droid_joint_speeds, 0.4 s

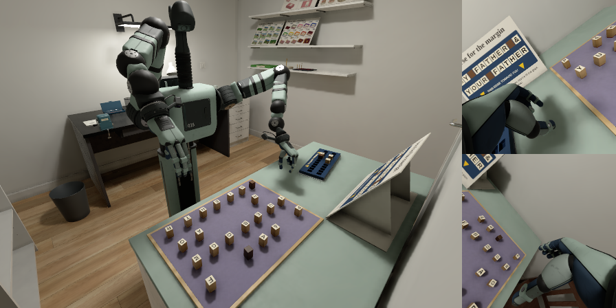R joints 164 -13 -38 115 -39 -18 -2, 483 -291 303, 0 0 -100, 100 0 0, 81, tips 13 -10 103, 18 89 104, 3 90 105, -11 90 102. L joints 130 52 32 128 31 27 -19, 476 210 84, 5 -26 -96, -99 -11 -2, 20, tips 13 -17 104, 13 -62 105, 6 -37 62, -8 -34 55. Torso joints 692. Base. Camera 924 -498 561, -67 59 -45, 66 75 -1

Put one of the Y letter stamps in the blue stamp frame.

[0.01, 0.00, 0.00, 0.00, 0.00, -0.01, 0.00, 0.00, 0.000, 0.000, 0.000, 0.000, 0.000, 0.000, 0.000, 0.000, 0.000, 0.000, 0.000, 0.000, -0.14, -1.43, 0.57, 0.05, 0.84, 0.04, 1.63, 0.75, 0.000, 0.000, 0.000, 0.000, 0.000, 0.000, 0.000, 0.000, 0.000, 0.000, 0.000, 0.000, -0.002, 0.000, 0.000, 0.000]
